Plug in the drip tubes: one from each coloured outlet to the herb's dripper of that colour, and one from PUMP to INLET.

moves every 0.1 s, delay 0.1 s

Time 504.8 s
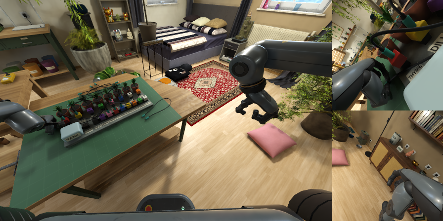C548 R583588318501600501583500444028t517516607i527577609m506544574r487541566e616524267 L347635333472596492551508414000t517465607i525443609m506456568r487460559e376535245 E499547

L500466500501495497500
L500455501501492496500m500499498r500499498
L501450503502489494500
L502450505504487493500t502491496i499509494m500499498r500499499
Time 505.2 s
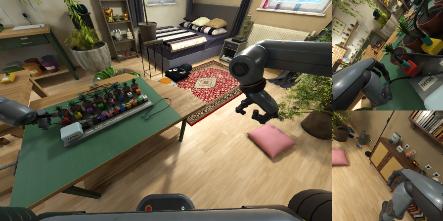C548 R583588318501600501583500444028t517516607i527577609m506544574r487541566e616524267 L347619334478597492559507420000t517465607i525443609m506456565r487458557e376533237 E499547

L503451507504486492500t502490495i499511493
L503450508504485492500t503488494i499512492
L503449507504486493500t503486493i499513491
L503449506505487494500t504485492i499515490
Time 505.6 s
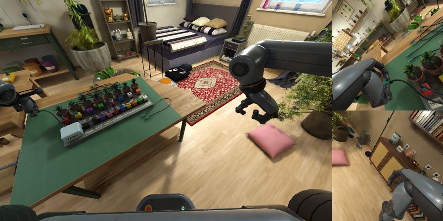C548 R583588318501600501583500444028t517516607i527577609m506544574r487541566e616524267 L349597337491599495575504434000t516465607i525443609m506455563r486458557e376532235 E499547

L503448507505487494500t504484492
L503449507505487494500i499515489
L503450507505487495500
L503449508505488495500
